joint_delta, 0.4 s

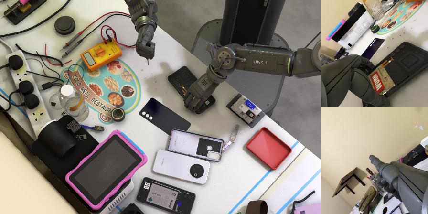R joints 24 74 -69 124 91 44 50, 448 -184 227, 42 90 10, 89 -43 15, 0, tips 59 78 67, 20 36 49, 5 35 43, -10 34 39, -24 31 40. L joints 74 14 -117 100 24 -52 85, 441 -69 12, 1 -2 -100, -83 56 -2, 73, tips 13 4 104, 17 -82 105, 3 -82 105, -10 -82 102, -23 -77 91. Torso joints 717. Base. Camera 1045 67 1380, -36 -16 -92, -34 94 -3

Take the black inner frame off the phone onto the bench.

Rt495503500i500502497m500503501r499502499l500501499 L510504505514510492496485t500486501i500508501m500503500r499503501l500500500 B500500500
